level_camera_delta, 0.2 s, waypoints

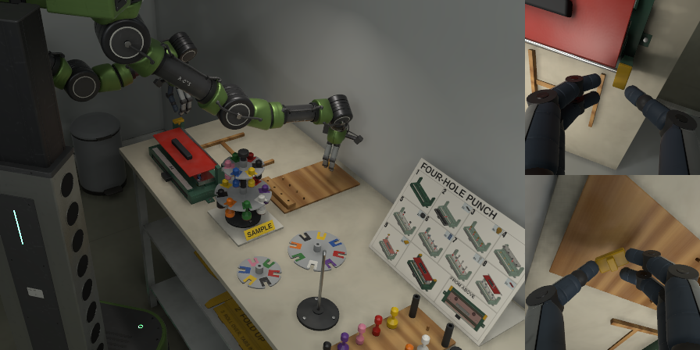R 252 1176 1708, -10 99 -6, -35 -9 -93, 26, tips 0 -24 145, 12 23 147, -12 15 145. L -257 1082 1877, 11 98 -17, -66 20 72, 27, tips 0 23 145, 12 -21 146, -12 -22 147. Base. Camera 2038, 1 58 81, 100 -2 0

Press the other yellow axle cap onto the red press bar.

R442468530498501526485t500505499i500491497m500500500 L511489501471463473499t500500500i500500500m500500500 B500500500
